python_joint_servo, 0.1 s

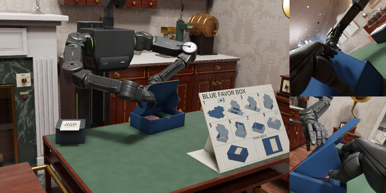R joints 67 33 -71 63 134 -79 -59, 521 -96 133, -44 37 -82, 14 93 34, 25, tips 13 21 104, 18 58 106, 3 58 105, -10 58 102, -23 60 92. L joints 85 40 -126 125 133 42 -58, 430 -21 116, 40 -55 -73, -43 59 -68, 81, tips 13 11 103, 18 -89 104, 3 -89 105, -10 -90 102, -23 -87 86. Torso joints 693. Base. Camera 1627 -1029 556, -74 62 -26, 63 77 4
right.servo_j([1.161, 0.584, -1.246, 1.096, 2.337, -1.387, -1.032])
right.gripper.move(0.025)
right.move_thumb(0.013, 0.021, 0.104)
right.move_index(0.018, 0.058, 0.106)
right.move_middle(0.003, 0.058, 0.105)
right.move_ring(-0.010, 0.058, 0.102)
right.move_little(-0.023, 0.060, 0.092)
left.servo_j([1.477, 0.701, -2.202, 2.188, 2.325, 0.733, -1.020])
left.gripper.move(0.081)
left.move_thumb(0.013, 0.011, 0.103)
left.move_index(0.018, -0.089, 0.104)
left.move_middle(0.003, -0.089, 0.105)
left.move_ring(-0.010, -0.090, 0.102)
left.move_little(-0.023, -0.087, 0.086)
torso.move(0.693)
base.move(0.000, 0.000, 0.000)

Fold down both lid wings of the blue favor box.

right.servo_j([1.174, 0.608, -1.233, 1.128, 2.320, -1.371, -1.052])
right.gripper.move(0.026)
right.move_ring(-0.010, 0.059, 0.102)
right.move_little(-0.024, 0.060, 0.092)
left.servo_j([1.477, 0.700, -2.202, 2.187, 2.327, 0.732, -1.020])
left.move_thumb(0.013, 0.010, 0.103)
left.move_index(0.017, -0.088, 0.104)
left.move_ring(-0.011, -0.090, 0.102)
